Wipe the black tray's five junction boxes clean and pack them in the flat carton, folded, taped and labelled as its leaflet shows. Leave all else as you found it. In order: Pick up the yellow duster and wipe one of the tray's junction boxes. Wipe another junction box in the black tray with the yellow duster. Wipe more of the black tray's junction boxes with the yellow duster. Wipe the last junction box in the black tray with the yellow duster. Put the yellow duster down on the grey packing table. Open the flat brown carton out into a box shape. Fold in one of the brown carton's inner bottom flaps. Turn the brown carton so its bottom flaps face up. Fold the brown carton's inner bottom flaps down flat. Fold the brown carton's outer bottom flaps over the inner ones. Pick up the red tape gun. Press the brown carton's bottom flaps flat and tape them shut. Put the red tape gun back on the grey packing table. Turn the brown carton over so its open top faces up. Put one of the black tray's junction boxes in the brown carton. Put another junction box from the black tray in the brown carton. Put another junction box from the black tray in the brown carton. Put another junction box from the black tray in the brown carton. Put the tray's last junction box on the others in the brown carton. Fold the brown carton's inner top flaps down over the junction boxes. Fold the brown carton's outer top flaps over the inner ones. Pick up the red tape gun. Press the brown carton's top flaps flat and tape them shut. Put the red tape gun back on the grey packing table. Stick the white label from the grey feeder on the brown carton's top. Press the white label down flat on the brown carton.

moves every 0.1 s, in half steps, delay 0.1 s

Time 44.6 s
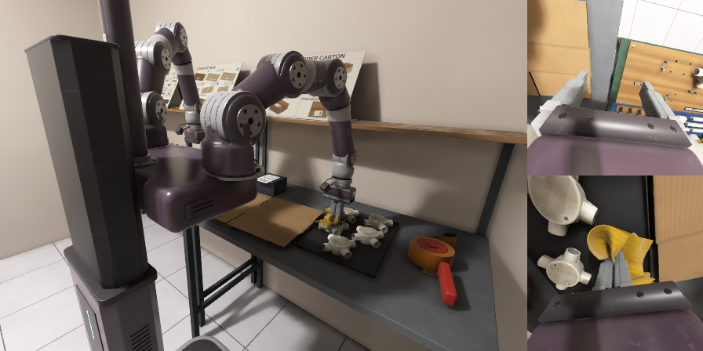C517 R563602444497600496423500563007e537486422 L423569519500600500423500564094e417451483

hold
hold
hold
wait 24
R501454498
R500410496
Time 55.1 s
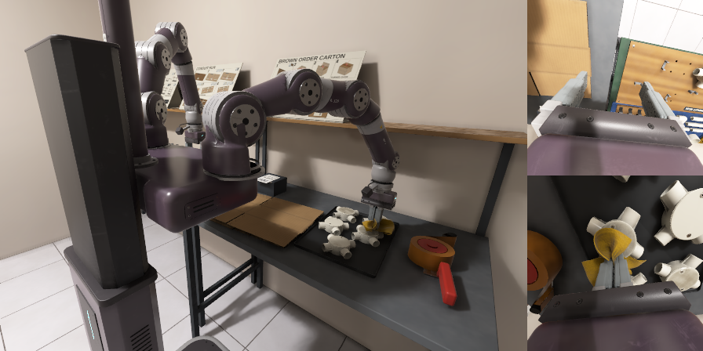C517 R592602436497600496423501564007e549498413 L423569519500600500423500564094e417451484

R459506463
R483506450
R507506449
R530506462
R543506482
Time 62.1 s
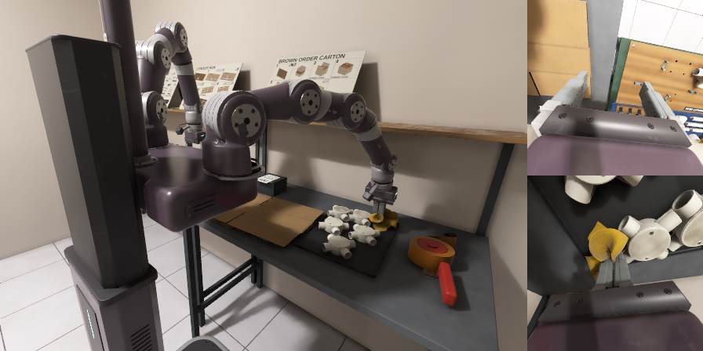C517 R606602457518596521423501564007e549505415 L423569519500600500423500564094e417451483

R494498493
hold
hold
hold
hold
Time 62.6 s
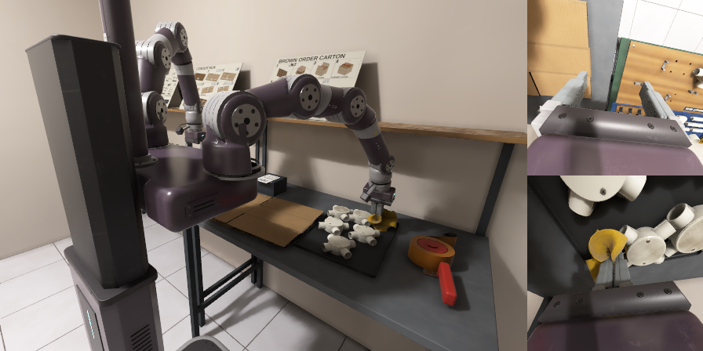C517 R604602456518596521423500564007e549503415 L423569519500600500423500564094e417451483

R498496499
hold
hold
R498498499
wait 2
R488502482
R481506467
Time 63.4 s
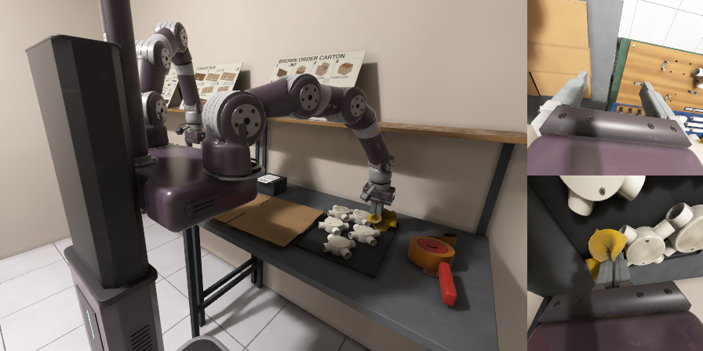C517 R604602456518596521423500564007e549502415 L423569519500600500423500564094e417451483

R502504462
R529502468
R544500491
R544500513
R528498534500500500500
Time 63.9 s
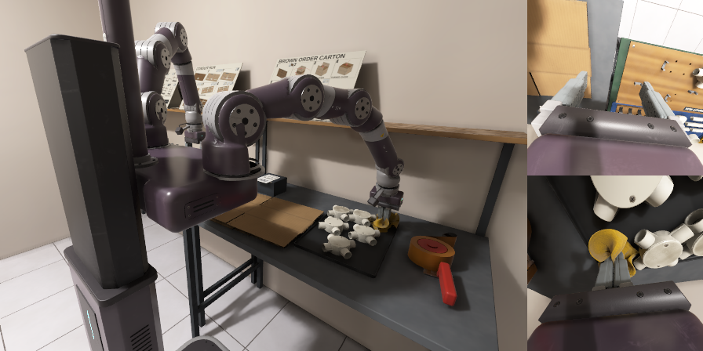C517 R609603450518596521423500563007e551504411 L423569519500600500423500564094e417451483

R508498546
R484496543
R463498531
R452498507
R453496484
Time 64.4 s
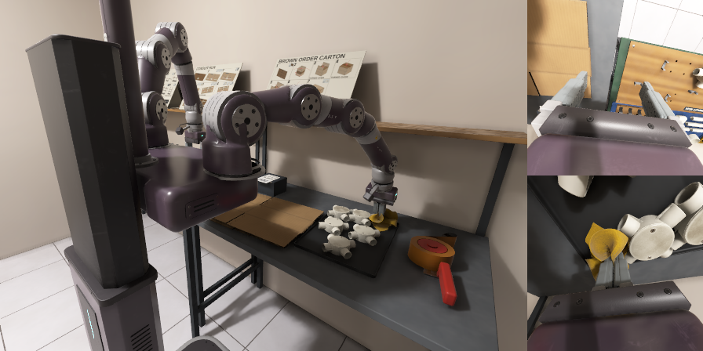C517 R607604459518596521423500564007e549509416 L423569519500600500423500564094e417451483

R468496462
R489498451
R515498454
R534500466
R544498491
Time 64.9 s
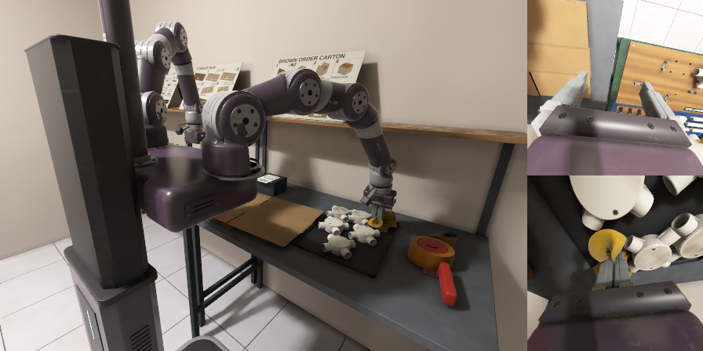C517 R604603450518596521423500564007e550500413 L423569519500600500423500564094e417451483

R543500512
R526498532
R503498542
R480496535
R467498519
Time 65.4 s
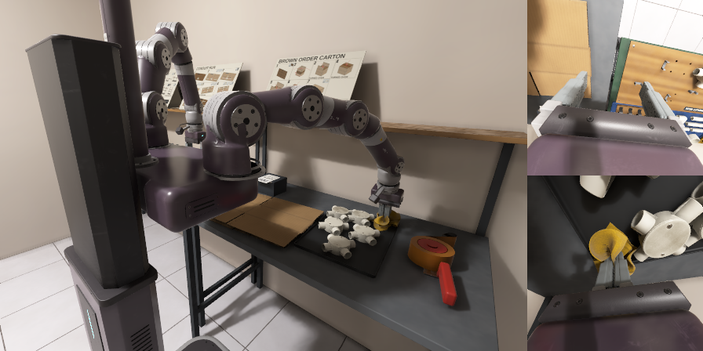C517 R611604456517596521423500564007e551510413 L423569519500600500423500564094e417451483

R466496500
R471496487
R483498487
hold
hold
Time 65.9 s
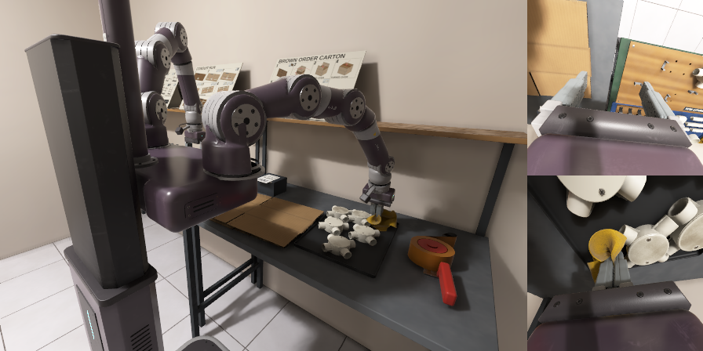C517 R604603456518596521423500564007e549504415 L423569519500600500423500564094e417451483

hold
hold
R496452499
R493408502
R469406518
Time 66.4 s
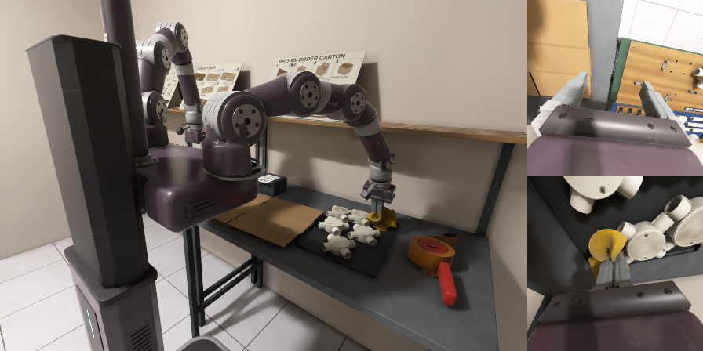C517 R604597456518596521423500564007e549501415 L423569519500600500423500564094e417451483

R443432536
R423464550
R415492555
R426522547
R447550533
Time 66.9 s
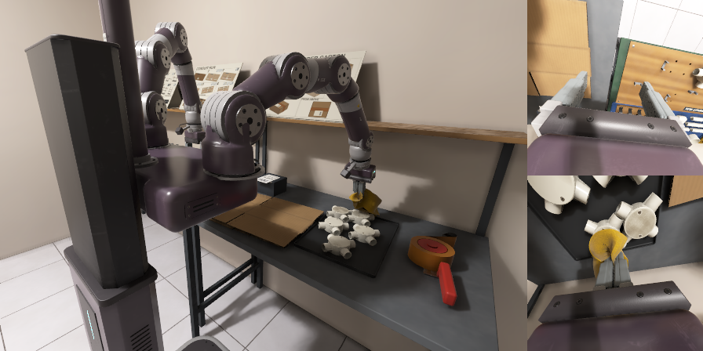C517 R587586467518596521423501564007e539484421 L423569519500600500423500564094e417452483

R473570515
R489572500
R492550488
R490522481
R500510478
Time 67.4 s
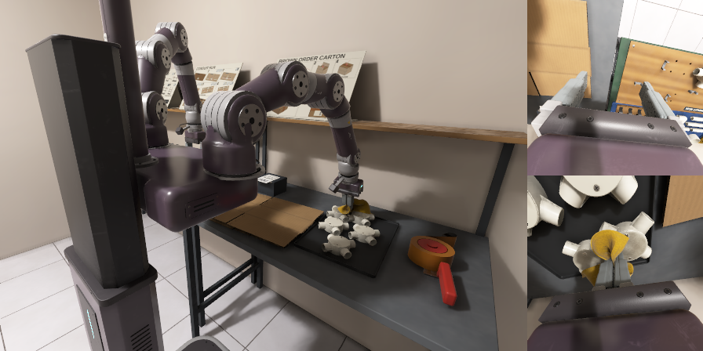C517 R582601470518596521423500564007e538494426 L423569519500600500423500564094e417451483

R517510483
R530508501
R529506520
R510506534
R489504539
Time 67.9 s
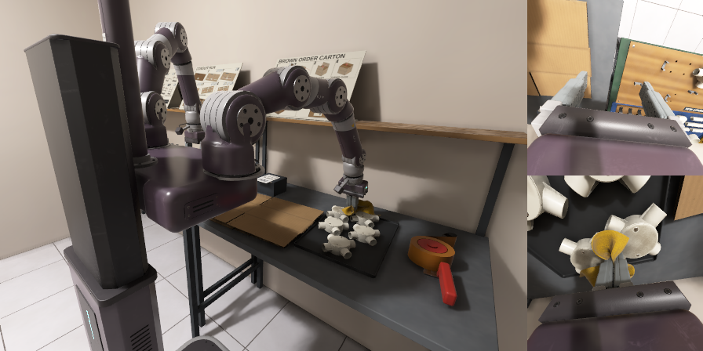C517 R587602471518596521423500564007e540497425 L423569519500600500423500564094e417452483

R466504528
R451506509
R453506482
R465508459
R488508448
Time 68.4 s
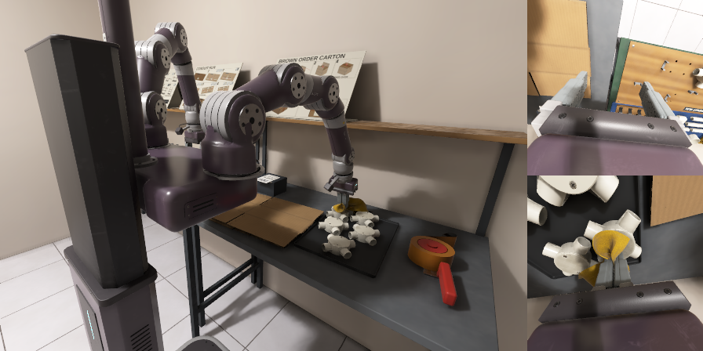C517 R578601474519596522423501563007e536495428 L423569519500600500423500564094e417452483

R514506447
R535506464
R546506486
R545506511
R532502534
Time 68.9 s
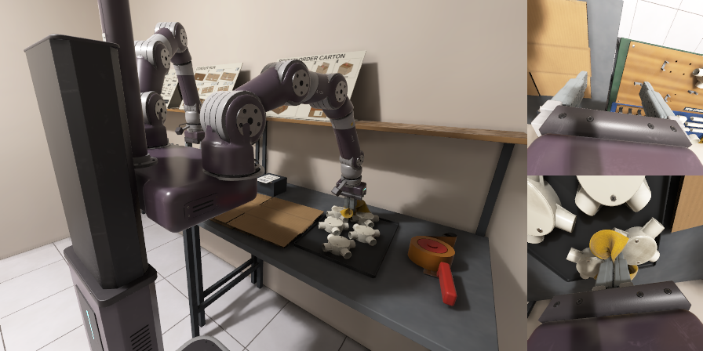C517 R585602466517596521423500563007e539494424 L423569519500600500423500564094e417452483

R505500543
R484500543
R466500528
R451500509
R453500482
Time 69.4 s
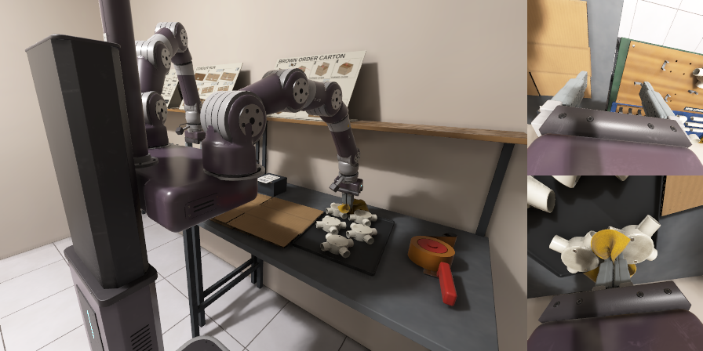C517 R583602476518596521423500564007e538499428 L423569519500600500423500564094e417451483

R466500461
R490500449
R515500450
R536502467
R547500490
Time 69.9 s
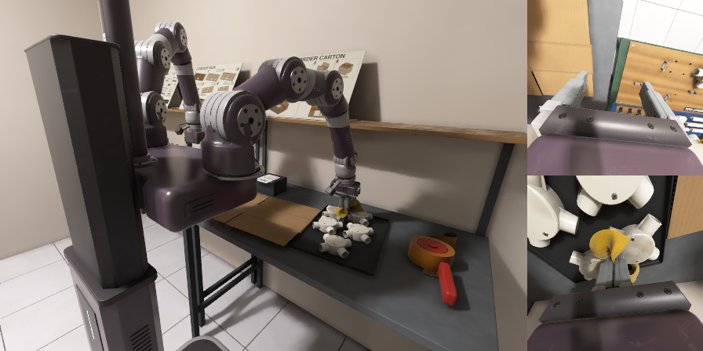C517 R580602466518596521423500564007e537492425 L423569519500600500423500564094e417451483

R540500513
R526502533
R501500537
R481500533
R472500517
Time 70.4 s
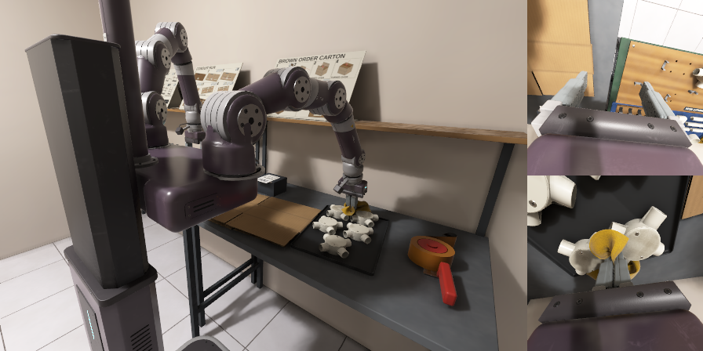C517 R586602472517596521423500563007e540498425 L423569519500600500423500564094e417451483

R470500501
R481500495
hold
hold
hold
R498480499
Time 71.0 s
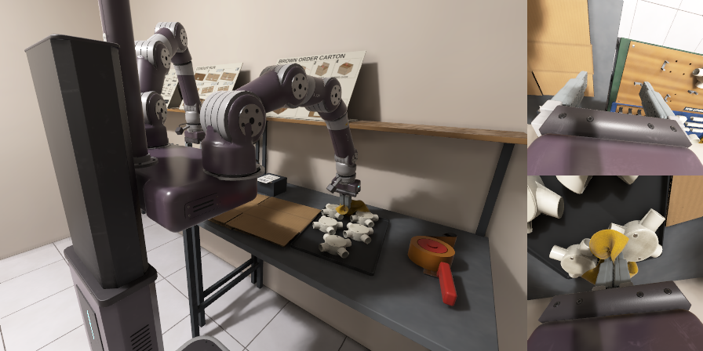C517 R581602473518596521423500564007e537496427 L423569519500600500423500564094e417451483

R497458503
R491442524503500497500
R480446546506500496500
R470466566509500493500
R465488581510500491500
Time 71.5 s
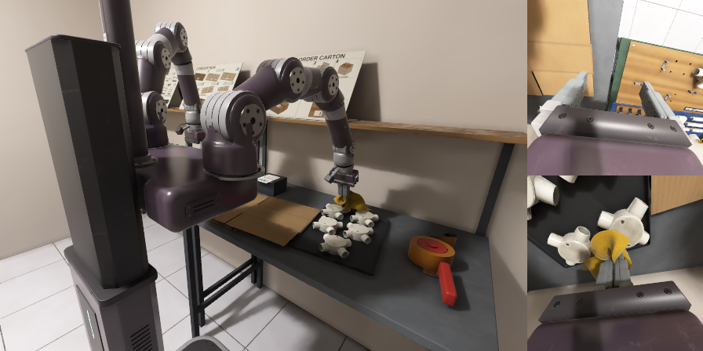C517 R579592478519595523423500564007e534489428 L423569519500600500423500564094e417451483

R464498587510500491500
R463500586512500492500
R463498584512500492500
R465498581512500492500
R471502564509500493500
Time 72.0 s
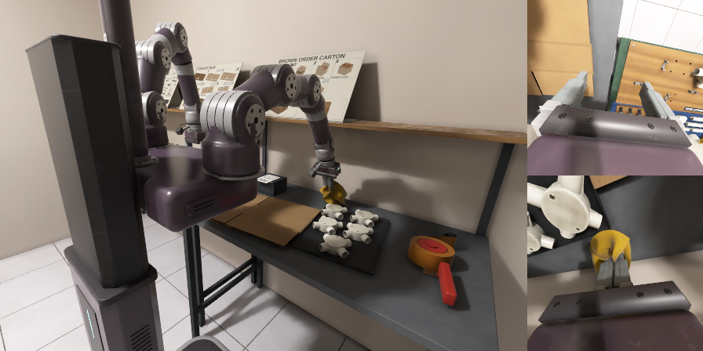C517 R569591501527591532423500564007e524494438 L423569519500600500423500564094e417451483

R480506542507498494500
R491504518
R499502504
R501498498502500501500
hold
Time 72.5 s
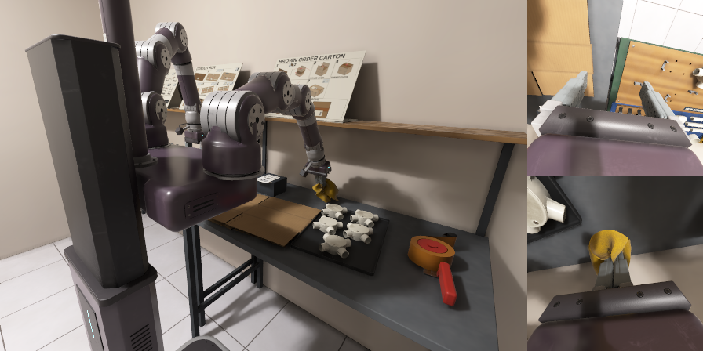C517 R565592512530588536423501563007e520500442 L423569519500600500423500564094e417451483

hold
hold
hold
hold
R501498496
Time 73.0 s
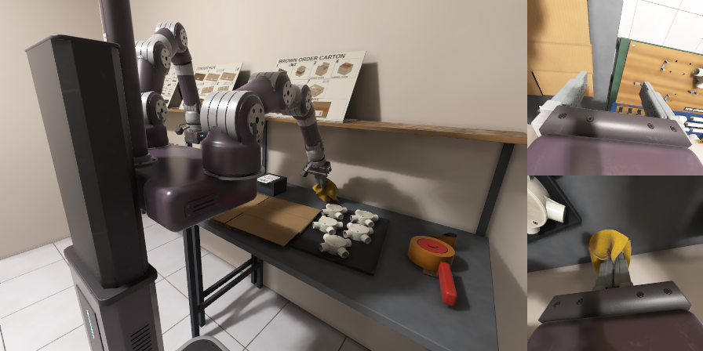C517 R565592512530588536423500563007e520500442 L423569519500600500423500564094e417451483

hold
hold
hold
hold
hold
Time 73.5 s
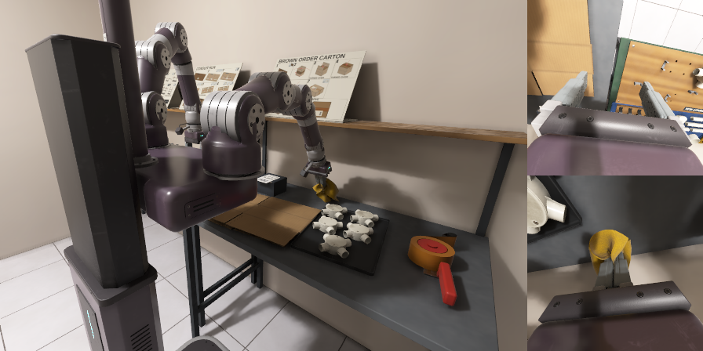C517 R565592512530588536423500563007e520500442 L423569519500600500423500564094e417451483

hold
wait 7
R507490460494500504500
R515484422488500510500
R520486403487500512500
R522496397484500513500
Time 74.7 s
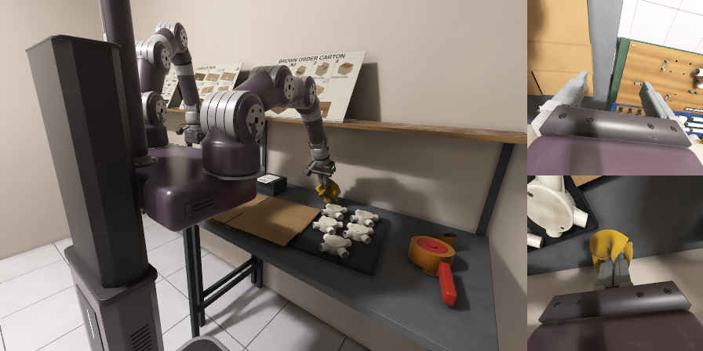C517 R567590502526591531423500563007e523495439 L423569519500600500423500564094e417451483

R522498397483500515500
R520500396483500515500
R520500396482500512500
R520498396482500512500
R520498396482500514500
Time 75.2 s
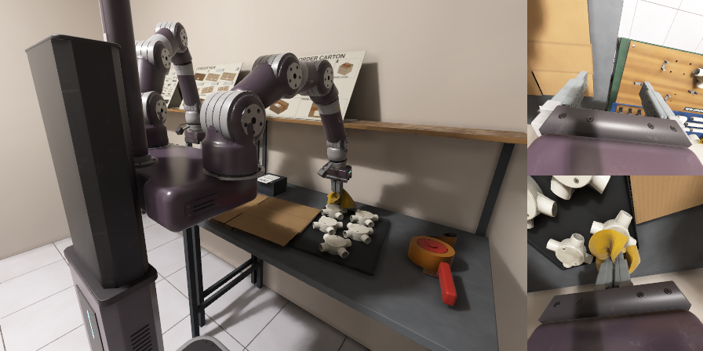C517 R573590475515597518423500563007e531485429 L423569519500600500423500564094e417452483

R520498396482500514500
R520498396484500513500
R520498396484502513500
R522500397482500512500
R520506403482500512500
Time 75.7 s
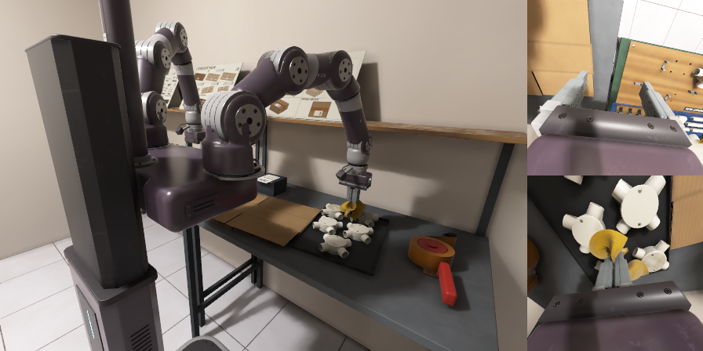C517 R579590448503600504423500564007e539482418 L423569519500600500423500564094e417451483

R512526430488500510500
R506542462
R502532484496500500500
hold
hold
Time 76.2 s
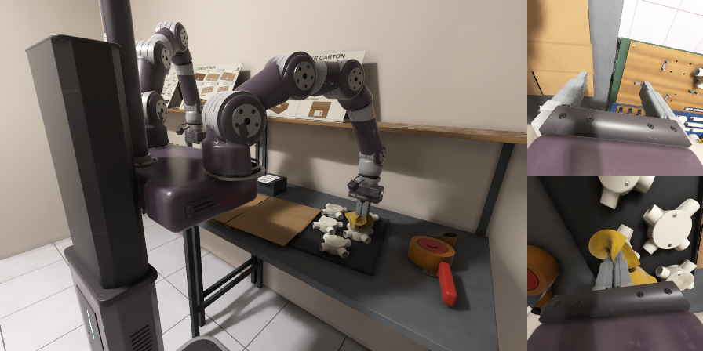C517 R581597436497600496423500563007e545487413 L423569519500600500423500564094e417452483

hold
hold
hold
R500508500
R498518499
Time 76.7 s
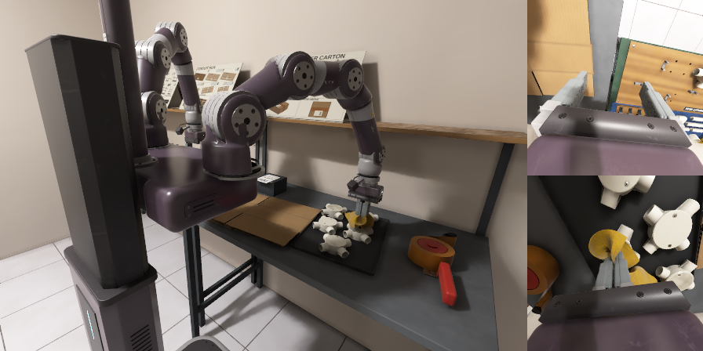C517 R581597436497600496423501563007e545487413 L423569519500600500423500564094e417451483

R499520497
R499518497
R499512497
hold
R499504497
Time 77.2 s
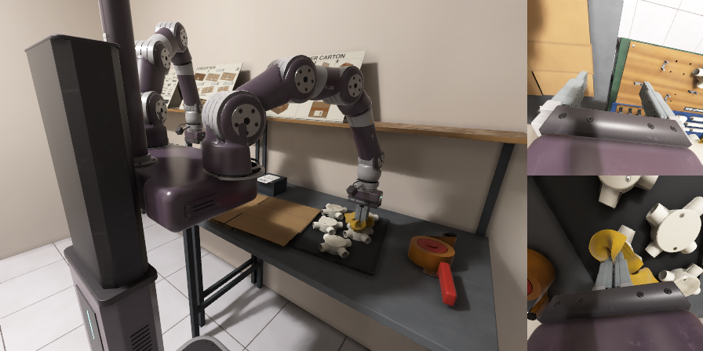C517 R581601436497600496423501563007e546491414 L423569519500600500423500564094e417451483

hold
hold
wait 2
R486502503
R474500507
R472500496
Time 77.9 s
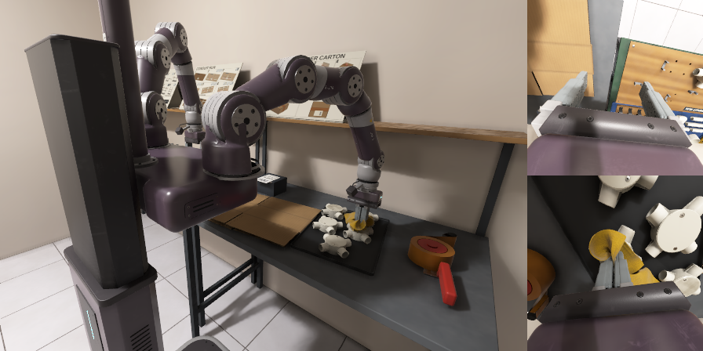C517 R581602436498600496423501563007e545491414 L423569519500600500423500564094e417452483

R481500482
R500500478
R519500484
R527502497
R525502512
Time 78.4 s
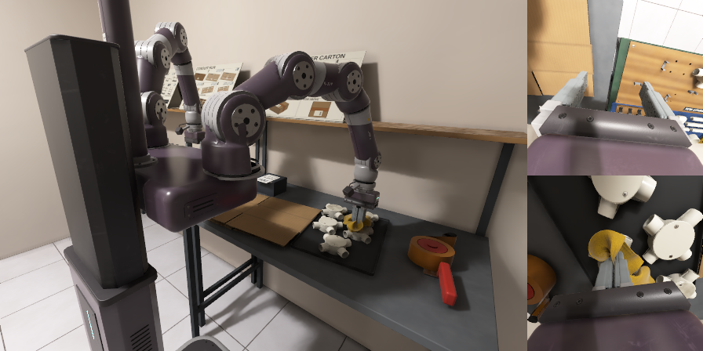C517 R579601434497600496423501563007e545489413 L423569519500600500423500564094e417452483

R513500522
R498500527
R484500524
R473500513
R471500497
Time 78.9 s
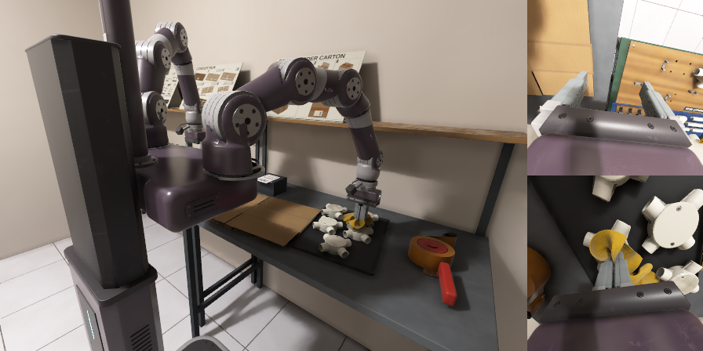C517 R581602439497600495423501563007e545492416 L423569519500600500423500564094e417452483

R474498484
R485498473e507484494 Le503502499
R499500470
R514500475
R525500484
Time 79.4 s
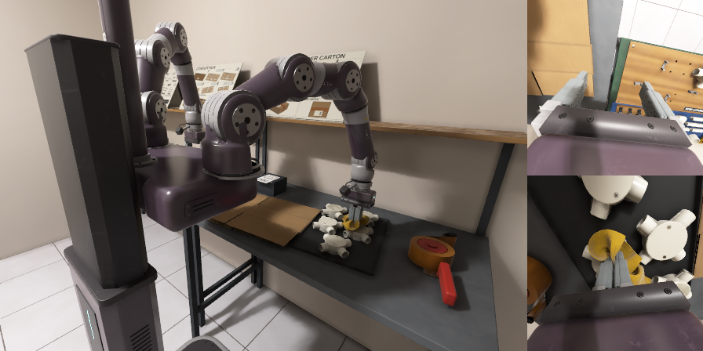C517 R576602435497600496423501563007e545488415 L423569519500600500423500564094e417452483

R529500498
R523500513
R512498524
R498500527
R485498522
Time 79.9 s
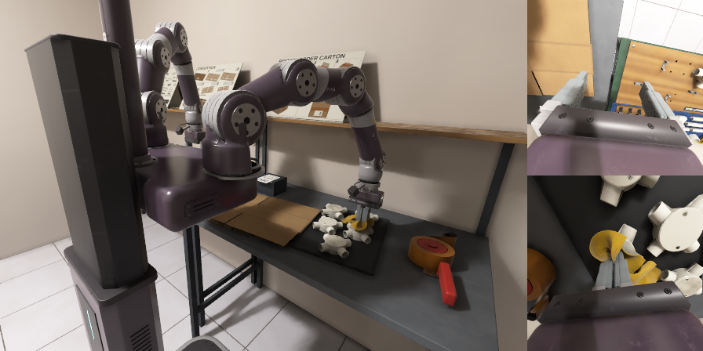C517 R582602436497600496423500563007e547491415 L423569519500600500423500564094e417452483

R473498513
R470498499
R474498484
R485500473
R498492471
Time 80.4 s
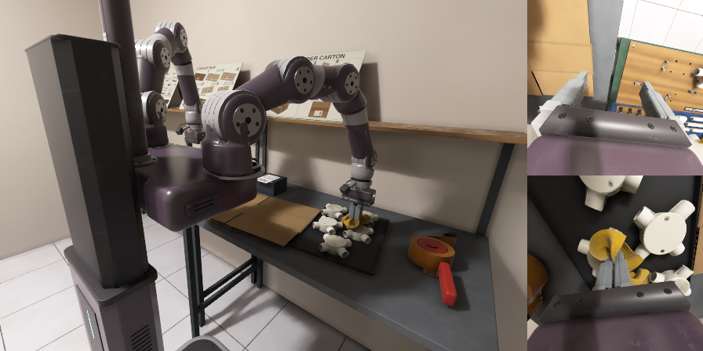C517 R577602438497600496423501563007e544489417 L423569519500600500423500564094e417452483

R502460479
R499422491
R486408486499500502500
R470418473497500503500
R450448453494500504500
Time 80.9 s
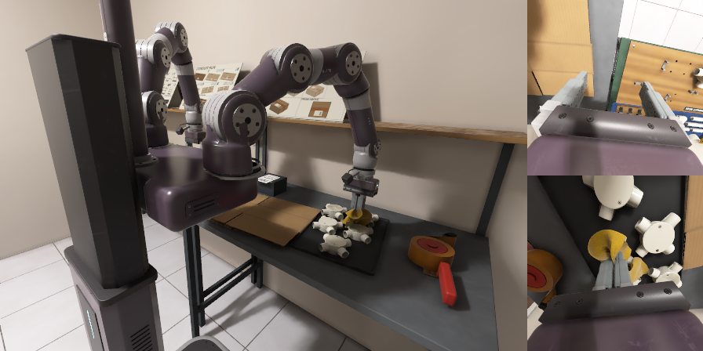C517 R576589433497600496423500563007e541476412 L423569519500600500423500564094e417452483

R434480438493500506500
R428500432493500508500
R431510435493500508500
R450530453
R470550473497500503500
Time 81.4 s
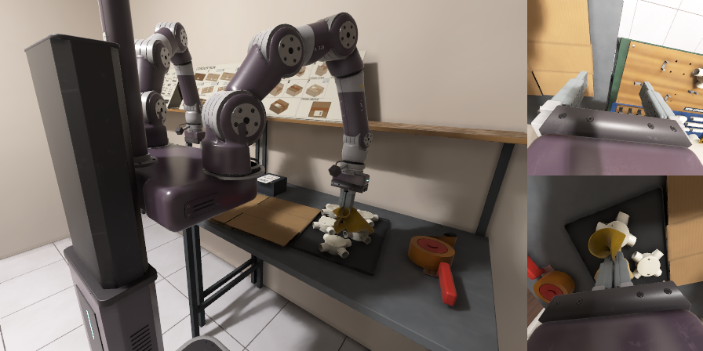C517 R559583418493599491423500563007e536465406 L423569519500600500423500564094e417452483

R485560488
R496558494
R499536497
hold
hold
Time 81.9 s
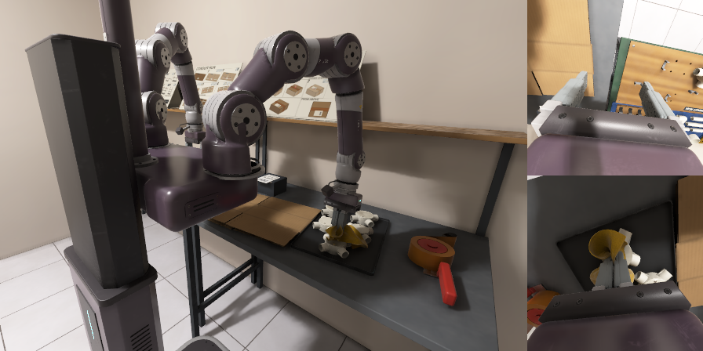C517 R556597415491599489423500563007e540475409 L423569519500600500423500564094e417452483

hold
hold
hold
R500500500
R500500500
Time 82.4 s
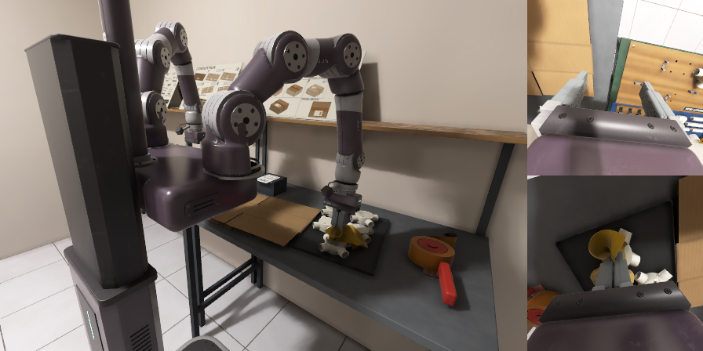C517 R555597415491599489423500563007e540475409 L423569519500600500423500564094e417452483

hold
hold
R500506500
R500514500
R499518497
R499516497
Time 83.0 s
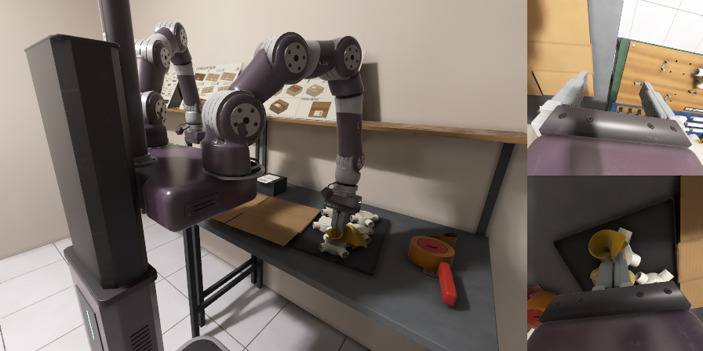C517 R556599415491599489423500563007e541477409 L423569519500600500423500564094e417452483

R499510497
R498506499
hold
hold
R499502497
